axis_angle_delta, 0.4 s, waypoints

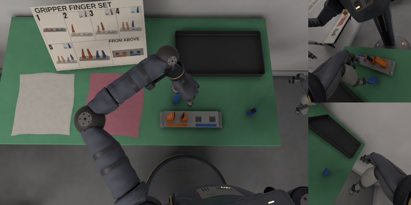R 430 -330 200, 0 0 -100, 100 0 0, 96, tips 15 -12 123, 21 106 124, 4 106 125, -13 107 122, -28 104 102. L 457 74 150, 0 0 -100, 72 69 0, 35, tips 15 -13 124, 15 -81 126, 7 -44 74, -10 -40 66, -22 -40 58. Base. Camera 219 197 1040, 25 -2 -97, -6 -100 0

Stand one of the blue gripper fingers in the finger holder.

right position: 0.0 0.0 0.0; thumb: 0.0 0.0 0.0
left position: 3.0 0.7 -2.8; rotation: 0.01 0.01 1.00 28.2; gripper: 3.5; thumb: 0.0 0.0 0.0; index: 0.0 0.0 0.0; middle: 0.0 0.0 0.0; ring: 0.0 0.0 0.0; little: 0.1 0.1 0.1
